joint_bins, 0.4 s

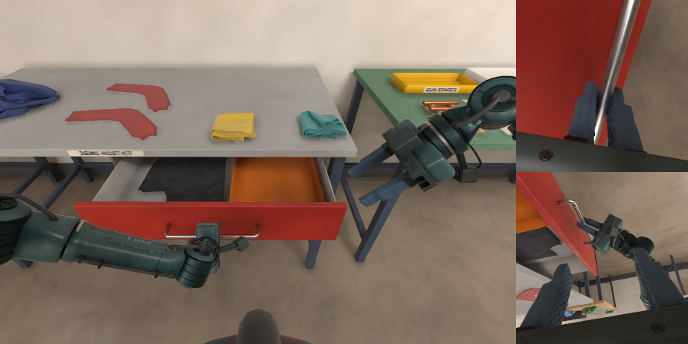R joints 80 66 -76 108 -60 68 -54, 430 -185 328, 0 67 -74, -100 0 0, 60. L joints 69 29 -119 100 3 -65 24, 507 115 61, 76 -2 -64, -64 0 -77, 12. Torso joints 326. Base. Head 0 41. Camera 114 0 636, 75 0 -66, 0 -100 0

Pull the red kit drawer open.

128 128 128 128 128 128 128 140 117 136 125 157 113 100 133 1 128 128 128 128 128 128
